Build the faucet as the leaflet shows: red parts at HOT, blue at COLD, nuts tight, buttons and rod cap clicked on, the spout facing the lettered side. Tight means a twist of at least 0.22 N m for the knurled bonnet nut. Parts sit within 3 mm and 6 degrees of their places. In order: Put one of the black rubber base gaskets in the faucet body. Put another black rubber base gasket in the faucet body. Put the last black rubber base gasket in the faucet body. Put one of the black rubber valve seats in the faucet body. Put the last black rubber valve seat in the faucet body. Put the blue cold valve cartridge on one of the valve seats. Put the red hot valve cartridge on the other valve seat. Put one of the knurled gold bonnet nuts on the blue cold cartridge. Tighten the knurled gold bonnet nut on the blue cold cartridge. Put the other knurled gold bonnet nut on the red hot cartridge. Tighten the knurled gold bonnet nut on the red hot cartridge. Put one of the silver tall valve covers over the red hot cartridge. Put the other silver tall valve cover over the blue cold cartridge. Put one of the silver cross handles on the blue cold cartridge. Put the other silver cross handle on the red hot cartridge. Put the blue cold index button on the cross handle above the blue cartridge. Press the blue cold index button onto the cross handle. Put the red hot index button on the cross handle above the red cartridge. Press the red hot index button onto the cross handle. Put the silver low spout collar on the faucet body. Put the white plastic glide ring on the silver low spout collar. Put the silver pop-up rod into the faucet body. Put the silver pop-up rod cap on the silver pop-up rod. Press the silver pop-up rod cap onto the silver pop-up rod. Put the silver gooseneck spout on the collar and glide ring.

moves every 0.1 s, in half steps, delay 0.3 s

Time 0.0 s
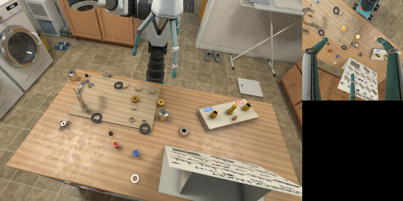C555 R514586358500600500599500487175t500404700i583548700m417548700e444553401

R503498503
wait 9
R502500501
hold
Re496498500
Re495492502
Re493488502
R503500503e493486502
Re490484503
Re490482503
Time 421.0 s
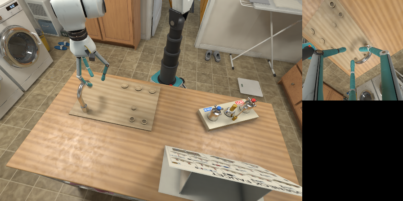C555 R442625366501600500400501493050t500468699i528515699m473515699e438540458

R470520506
R489512502
hold
hold
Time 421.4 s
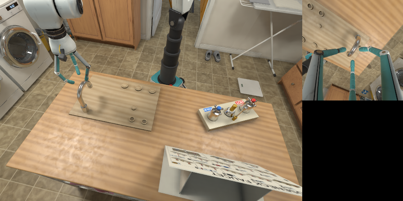C555 R426626368501600500402501519050t500468699i528516699m473515699e437540461

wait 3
R506496500
hold
hold
R506498500
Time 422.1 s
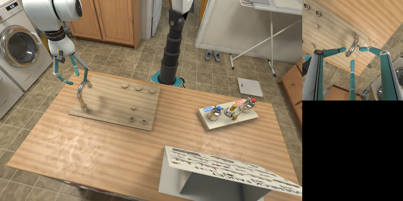C555 R425628368500600500402500520050t500468699i528515699m473515699e437541461

hold
hold
hold
R499514504
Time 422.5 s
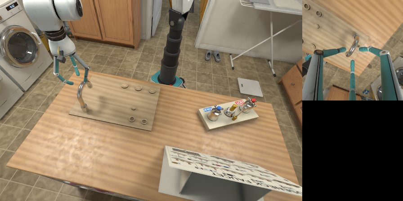C555 R425628368500600500402500520050t500468699i528515699m473515699e437540461

R495528507
R495542507
R497544503
R501540503
R502532501
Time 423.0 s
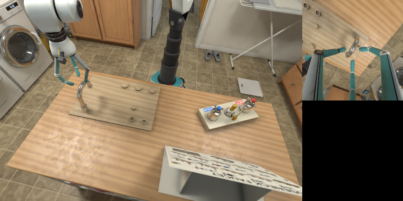C555 R425630369500600500402500520050t500468699i528515699m473515699e437541461

R504518501
hold
hold
hold
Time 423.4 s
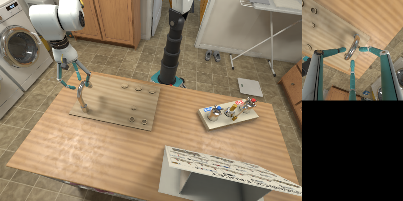C555 R424636369500600500402500520050t500468699i528515699m473515699e437542460

Rt500502500i498499500m502499500
Rt500504500i496498500m504498500
Rt500504500
Rt500504500i496498500m504498500
Rt500504500i496498500m503498500
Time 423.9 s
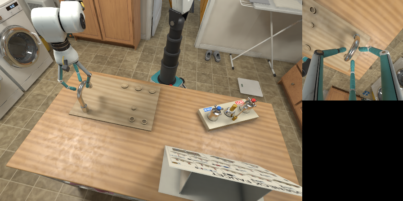C555 R424638369500600500402500520048t500469699i527515699m474515699e437543460

Rt500504500m503498500
Rt500504500i496498500m503498500
Rt500504500i497498500m503498500
Rt500504500i497498500m503498500
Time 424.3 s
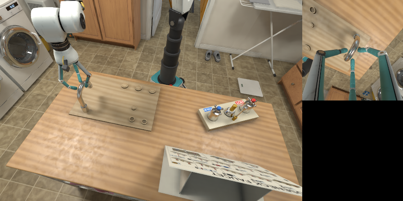C555 R424638369500600500402500520037t500475699i522512699m479512699e437543460

Rt500504500i497498500m503498500
Rt500499500i497498500m503498500
Rt500501500i499500500m501500500
Rt500514496i485491495m515491495
Rt500528490i472483487m529483487
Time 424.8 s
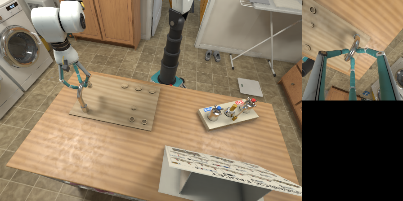C555 R424638369500600500402500520028t500479700i517510699m483510699e437543460

Rt500535485i462476479m537476480
Rt500536484i473477483m526477484
R502494501t500538484i476475485m522475486
R501488503t500535486i477474486m522474486
R501482503i478473485m521473485
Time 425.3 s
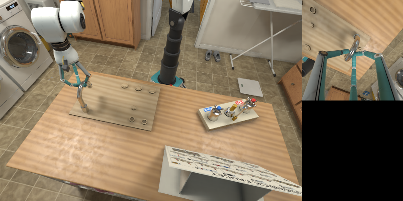C555 R424638369500600500402500520013t500481699i505508695m496509696e437543460

R503472503
R503464503t500536485i479473485m520473486e501504492
R504454501e501504492
R504448501i481472486m519472486
R504442501
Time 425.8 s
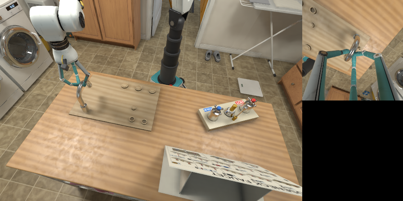C555 R424636369500600500402500520012t500481699i504508696m496508696e437542460

R503442503t500537484i482472486m517472486
R504450501i483472487m517472487
R503462503i484472487m516472487
R504476501
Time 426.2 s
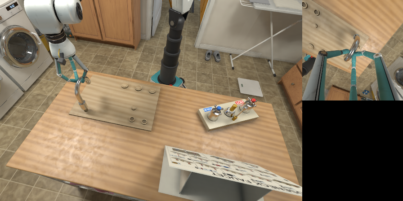C555 R424629369500600500402500520012t500480699i504507696m496507696e437541461

Ri485472487m514472488
Ri486471488
Ri487471488m513472489
hold
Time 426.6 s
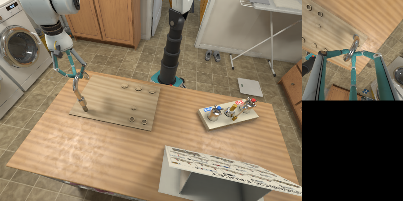C555 R424623369500600500402500520011t500480699i504507696m495507696e437539462

Ri488471488m511472489
Re501516487
Rt500539483i489471488m510471489e497536486
Re494558489
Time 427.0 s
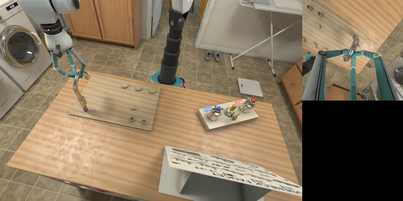C555 R424622369500600500402500520011t500479699i504506696m495506696e437539462

Re494566489
Re496568488
Re498572484
Re500570483
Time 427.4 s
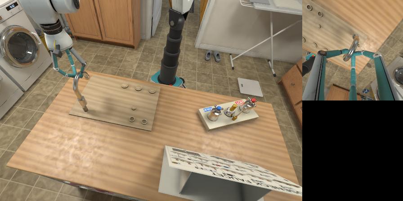C555 R424622369500600500402500520011t500478699i505505696m495505696e436543462

hold
hold
hold
Rt500541483i489472489m509472490
